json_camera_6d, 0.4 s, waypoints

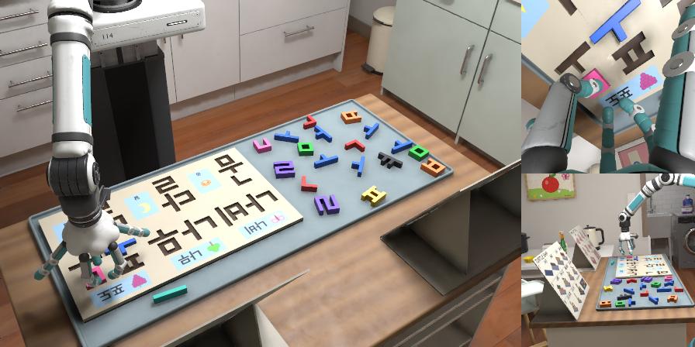R -322 193 1061, -1 76 65, 52 56 -65, 34, tips 0 -25 147, 111 -36 131, 14 20 147, -15 20 146, -110 -36 132. Base. Camera 1698, 1 -76 -65
{"arm": {"position": [-0.322, 0.193, 1.061], "rotation": [0.855, -0.330, 0.399, 0.518, 0.561, -0.646], "gripper": 0.034, "thumb": [0.000, -0.025, 0.147], "index": [0.111, -0.036, 0.131], "middle": [0.014, 0.020, 0.147], "ring": [-0.015, 0.020, 0.146], "little": [-0.110, -0.036, 0.132]}, "base": [0.000, 0.000, 0.000]}

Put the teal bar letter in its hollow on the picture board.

{"arm": {"position": [-0.192, 0.217, 1.049], "rotation": [0.905, -0.264, 0.335, 0.426, 0.592, -0.684], "gripper": 0.027, "thumb": [0.000, -0.020, 0.146], "index": [0.112, -0.036, 0.129], "middle": [0.012, 0.017, 0.146], "ring": [-0.013, 0.018, 0.146], "little": [-0.112, -0.036, 0.130]}, "base": [0.000, 0.000, 0.000]}
